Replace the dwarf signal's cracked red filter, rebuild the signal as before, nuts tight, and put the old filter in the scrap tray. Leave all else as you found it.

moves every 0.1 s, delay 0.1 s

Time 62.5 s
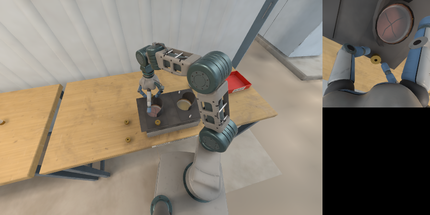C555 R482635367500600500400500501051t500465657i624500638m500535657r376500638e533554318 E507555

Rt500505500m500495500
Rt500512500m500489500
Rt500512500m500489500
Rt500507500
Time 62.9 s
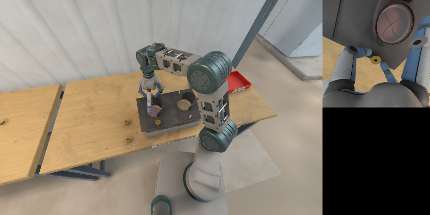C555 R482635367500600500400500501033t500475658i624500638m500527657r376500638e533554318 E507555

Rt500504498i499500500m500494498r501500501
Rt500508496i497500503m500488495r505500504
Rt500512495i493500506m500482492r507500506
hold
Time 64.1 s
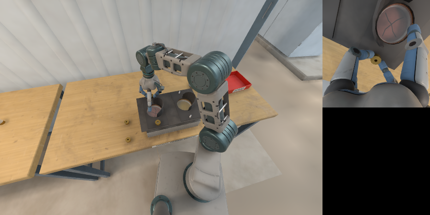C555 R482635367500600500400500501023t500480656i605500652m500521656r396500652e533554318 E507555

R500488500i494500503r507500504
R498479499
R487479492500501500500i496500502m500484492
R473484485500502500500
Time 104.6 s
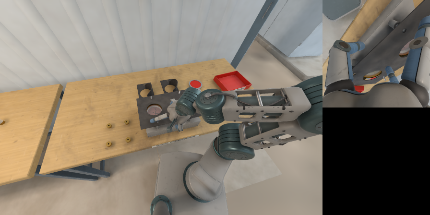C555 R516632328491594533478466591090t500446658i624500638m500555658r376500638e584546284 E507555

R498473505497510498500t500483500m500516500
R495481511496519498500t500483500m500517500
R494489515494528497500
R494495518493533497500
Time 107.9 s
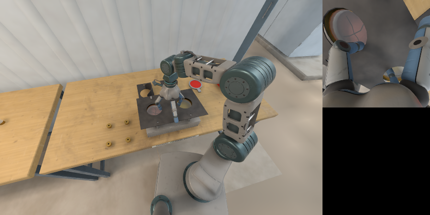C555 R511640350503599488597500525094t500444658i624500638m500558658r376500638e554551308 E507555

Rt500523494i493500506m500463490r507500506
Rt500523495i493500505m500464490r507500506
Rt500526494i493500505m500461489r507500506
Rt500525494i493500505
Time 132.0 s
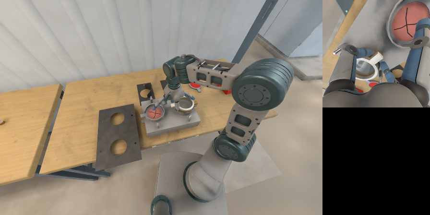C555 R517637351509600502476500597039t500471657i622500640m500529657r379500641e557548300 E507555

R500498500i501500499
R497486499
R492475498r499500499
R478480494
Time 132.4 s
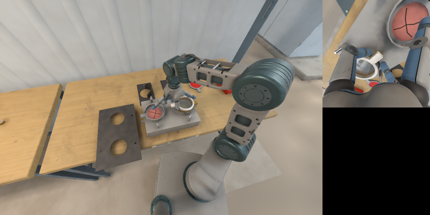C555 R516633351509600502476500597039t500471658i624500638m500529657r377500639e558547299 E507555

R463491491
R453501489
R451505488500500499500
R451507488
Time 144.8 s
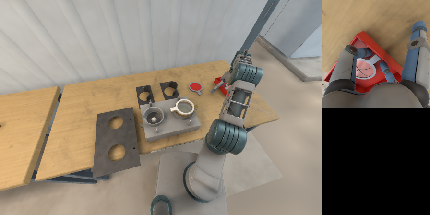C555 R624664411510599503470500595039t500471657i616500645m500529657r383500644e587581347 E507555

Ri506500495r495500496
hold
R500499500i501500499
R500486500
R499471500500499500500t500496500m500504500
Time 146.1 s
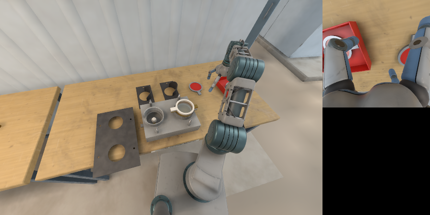C555 R598650414504600505415501553127t500427658i624500638m500573658r376500638e575570343 E507555

R448502504497459501500
R449502505497459501500
R454505505498465501500
R465510504498473500500
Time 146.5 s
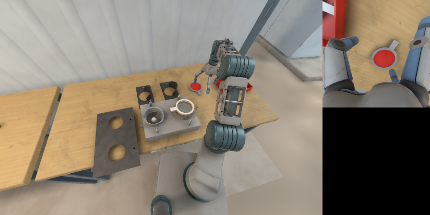C555 R576651416500600501400500495128t500427658i624500638m500574658r376500638e567570345 E507555

R480509502499484500500
hold
hold
R501499500
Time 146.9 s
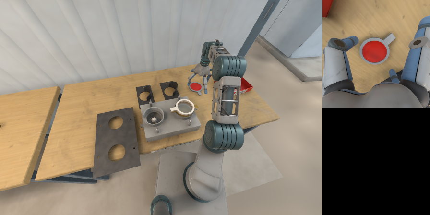C555 R569654416500600500403500475128t500427658i624500638m500574658r376500638e564571346 E507555

R500500500500500500500
R500508501
R500519502500501500500
R500525502
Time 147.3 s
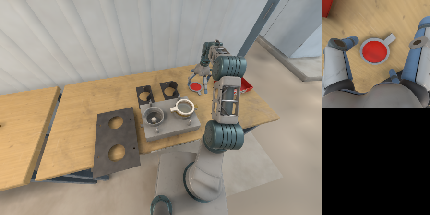C555 R569656417500600500403500475128t500427658i624500638m500574658r376500638e564572348 E507555

R500525501500501500500
R500519500
R500512500
R500506500
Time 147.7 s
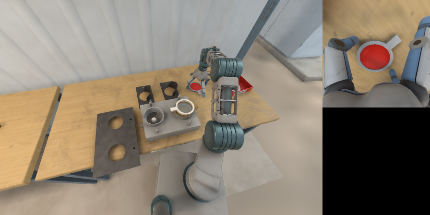C555 R569665417500600500403500477128t500427658i624500638m500574658r376500638e564575349 E507555

hold
hold
Rt500503500m500497500
Rt500512500m500489500
hold
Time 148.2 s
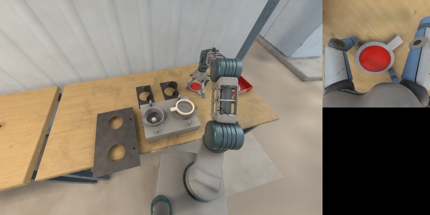C555 R569666417500600500403500477125t500428658i624500638m500573658r376500638e564576350 E507555

Rt500511500m500489500
Rt500505500m500496500
Rt500500499m500496500
Rt500505500m500492500
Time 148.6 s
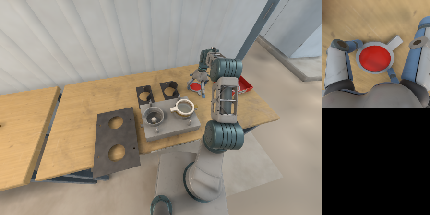C555 R569666417500600500403500477104t500439657i624500638m500563658r376500638e564576350 E507555

Rt500513499i496500503m500480498r503500503
Rt500521497i493500506m500469495r507500506
Rm500469495r507500506
Rt500521497i493500505m500467495r507500506
Ri493500505m500467494r507500505
Ri493500505r507500505
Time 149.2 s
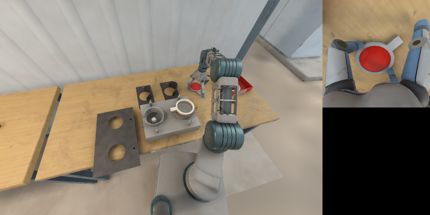C555 R569666417500600500403500477101t500442657i616500645m500562658r384500645e564576350 E507555

R500499500i493500505m500468494r507500505
R500496500t500520497i493500505r507500505
R500490499i493500504r507500504
R498479495500503500500i493500504r503500502
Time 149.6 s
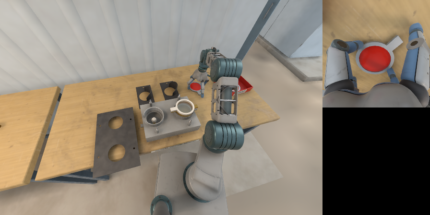C555 R569665417500600500403500477101t500442657i608500651m500562658r392500651e564575349 E507555

R495468490500506500500
R490462482500512500500i494500503m500469495r502500501
R485461474500517500500r501500501
R484462469499520500500
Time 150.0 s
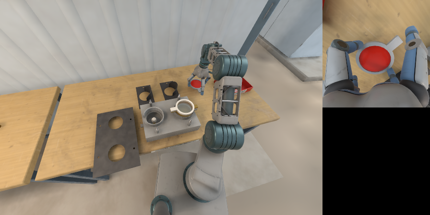C555 R566652411500600501401500489101t500442657i601500654m500562658r395500653e562564340 E507555

R483462468499520500500t500519497i497500501m500468494r501500500
R483462469499520500500r497500498
R483463468499520501500
R482468466499522501500m500468495r501500500e497482465
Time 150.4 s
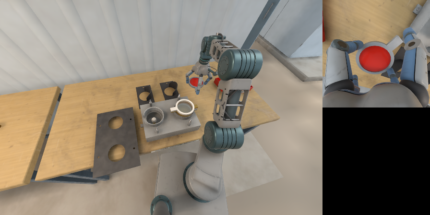C555 R559636398500600501402500519101t500442657i597500656m500562658r395500652e559553326 E507555

R481475464499523500500e497485464
R479484461499525500500
R476492457499528500500r504500502
R475497455499529501500r505500502
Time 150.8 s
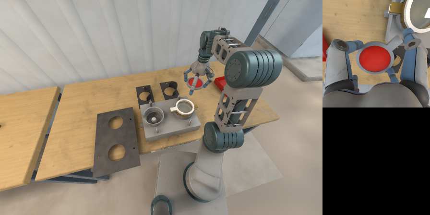C555 R552627385500600501412500547101t500442657i597500656m500562658r396500653e558548314 E507555

R475498455499529501500
R476499454499529500500r504500502
R475500454499529500500
R476501456499529501500
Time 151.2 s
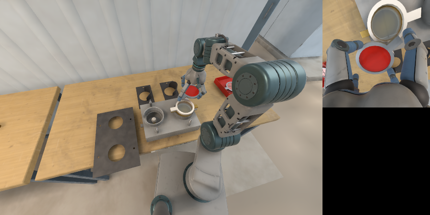C555 R540626363500600501444499583101t500442657i597500656m500562658r401500655e556545292 E507555

R478502459499527501500
R484509471499519500500
R491517484499509500500
R497517495
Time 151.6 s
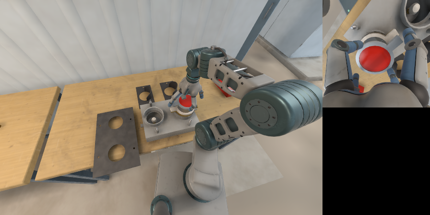C555 R532629349501600501474499597101t500442657i597500656m500562658r402500656e557547283 E507555

R499512499499501501500t500516498m500473496
Rt500507499m500489499
R500502500t500499500m500501500
Rt500497500m500503500
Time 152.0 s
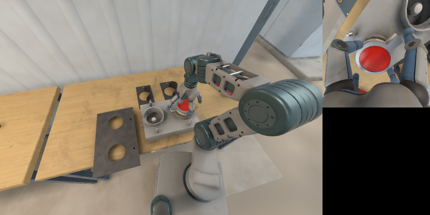C555 R532633348500600500476500597103t500441657i597500656m500563657r402500656e556547283 E507555

Rt500495500m500504500
R500499500t500488500i511500494m500509500r489500494
Rt500490500i518500490r485500491
Rt500494500i516500491m500504500r482500489
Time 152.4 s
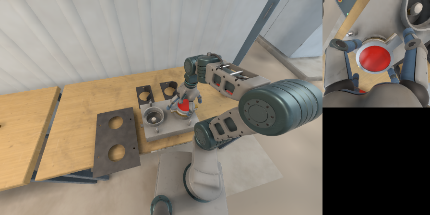C555 R532633348500600500476500597118t500432657i602500653m500569658r398500654e556547283 E507555

Ri516500489r486500490
Ri512500491m500499500r488500491
Rm500499500r492500493
Ri505500496r494500495
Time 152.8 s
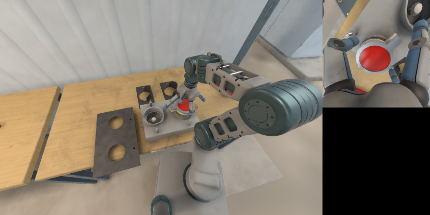C555 R532633348500600500476500597123t500429657i620500641m500571658r380500642e556547283 E507555

hold
R500499500t500505501i501500499m500497500
R497488499t500513501i501500499m500488500
R492475498500500499500t500513500
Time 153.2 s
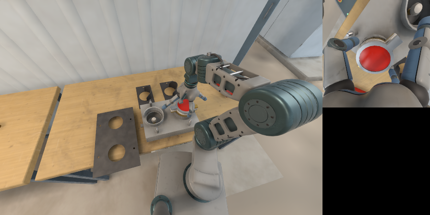C555 R532633348500600500476500597119t500432658i623500639m500570658r376500638e556547283 E507555

R478474494501500496500t500511500m500488500
R462481491501500494500t500512500m500488500
R459492490501500493500t500512500m500488500
R466501491501500494500t500512500m500488500
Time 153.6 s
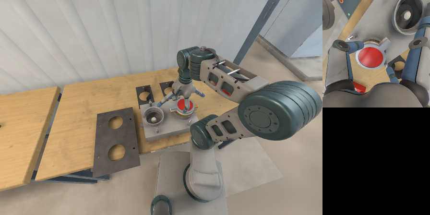C555 R523624346504600501476500597093t500445658i624500638m500557658r376500638e555547283 E507555

R481503494t500513500m500488500
R493501498t500513500m500488500
R499500500t500513500m500487500
Rt500506500m500487500
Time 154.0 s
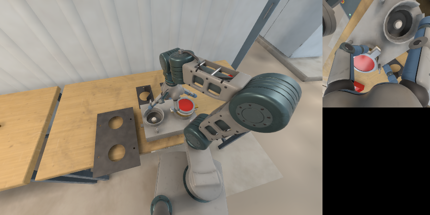C555 R514624343510599502476500597062t500462658i624500638m500543658r376500638e551547286 E507555

Rm500498499
Rt500507498i499500501m500492497r501500501
R500504500t500502500i500500499m500496500r500500499
R499512501500499499500t500509496i499500501m500485495r501500501
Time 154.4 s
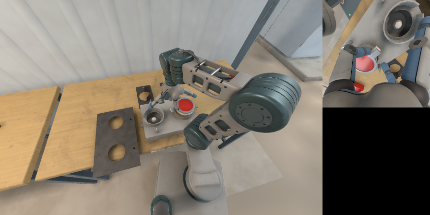C555 R514624343509600502476500597042t500471657i624500639m500532656r376500638e551547286 E507555

R499518501t500518491i496500504m500470486r504500504
R500520501t500498501i501500499m500501501r499500500
R500517500
R501513500m500517508
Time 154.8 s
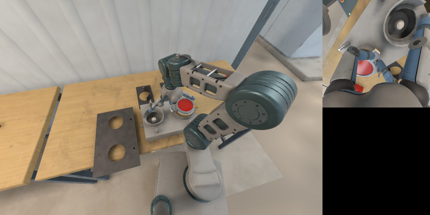C555 R513631344511599502475501597018t500479654i622500640m500516652r378500640e549546288 E507555

R500508500
hold
hold
Rt500505500m500496500
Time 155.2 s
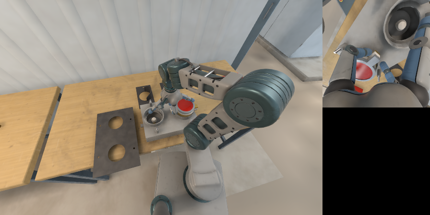C555 R513634344510599502475500597039t500471658i624500638m500529657r376500638e548546289 E507555

Rt500512500m500488500
Rt500512500m500488500
Rt500504498m500494498
Rt500514492i498500502m500478488r502500502
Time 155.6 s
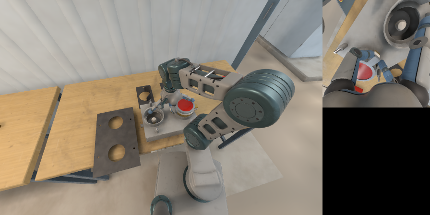C555 R513634344510599502475500597020t500481658i624500638m500520658r376500638e548546288 E507555

Rt500524485i494500505m500465476r506500505
Rt500532478i493500506m500455463r507500506
Rt500532477i493500506m500455460r507500506
Rt500532477i493500505m500454459r507500505
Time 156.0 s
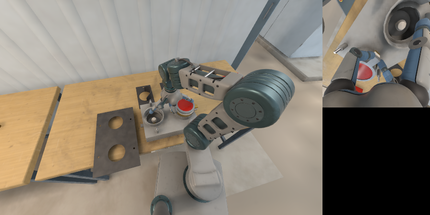C555 R513634344510599502475500597015t500483655i618500644m500517656r382500644e548546288 E507555

Ri493500505r507500505
Ri493500505r507500505
R500499500i493500505r507500505
R500496500i493500505r507500505
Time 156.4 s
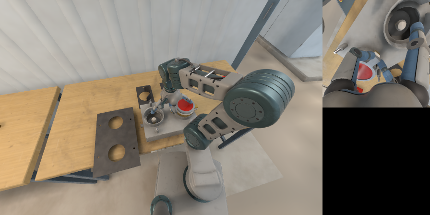C555 R513634344510599502475500597015t500483655i611500649m500517656r389500649e548546288 E507555

R500492500
R500489500
R500489500i500500499r499500499
R500489499
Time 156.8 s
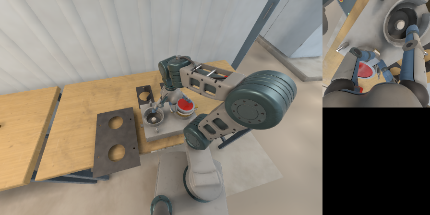C555 R513630344510599502475500597015t500484655i605500653m500517656r395500653e549546288 E507555

R500489500
R500487500i495500503r502500501
R501485500i492500504m500454458r504500502
R500489500
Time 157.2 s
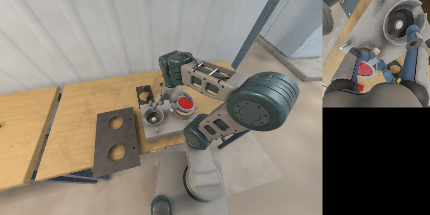C555 R513625344510599502475500597015t500484655i602500654m500517656r395500652e550547287 E507555

R500495500t500531478i496500502r504500502
Ri498500501r504500502
hold
R500499500
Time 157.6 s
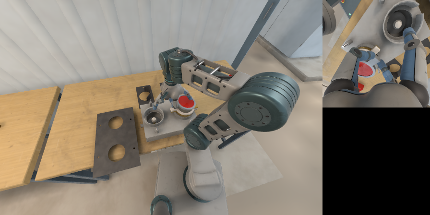C555 R513624344510599502475500597015t500483655i598500656m500517656r399500654e550547287 E507555

R497489499500500502500r503500501
R493478498499500504500
R484478496499500504500
R473485493499500503500
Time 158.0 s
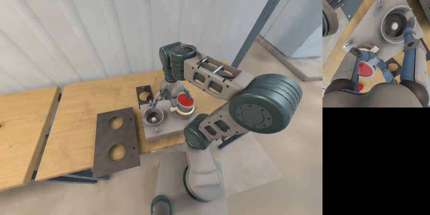C555 R511618343506600502475500597015t500483655i598500656m500517656r402500656e551547286 E507555

R462493491500500502500
R456497489
R454499488
R454500488
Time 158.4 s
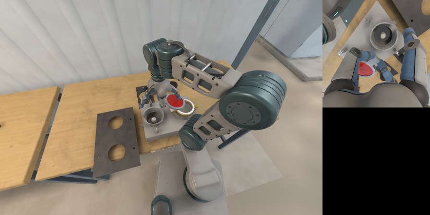C555 R492615338504600501475500597015t500483655i598500656m500517656r402500656e542546289 E507555

R455503488
R456506488
R459509489500500499500
R465510491
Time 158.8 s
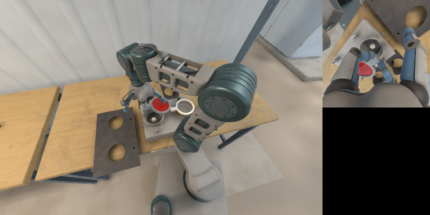C555 R474617333505600501475500597015t500483655i598500656m500517656r402500656e530545292 E507555

R479507494
R493503498
R500500500500500500500
hold
